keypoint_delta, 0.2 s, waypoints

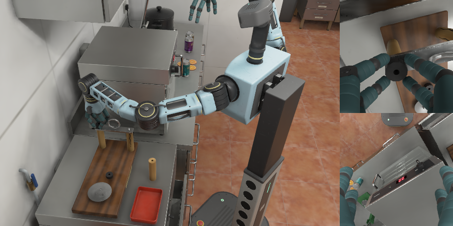R 157 584 1404, 0 100 0, -67 0 -74, 112, tips 19 -66 131, 19 66 131, -19 66 131, -19 -66 131. L -311 995 1129, 7 100 -1, 93 -7 -36, 19, tips 18 18 131, 19 -17 131, -19 -16 131, -19 17 131. Base. Camera 1178, 1 64 77, 100 -1 0

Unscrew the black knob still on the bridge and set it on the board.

R500500500 L500501500504499499496499502t500500500i500498501m500499501r500501501 B500500500
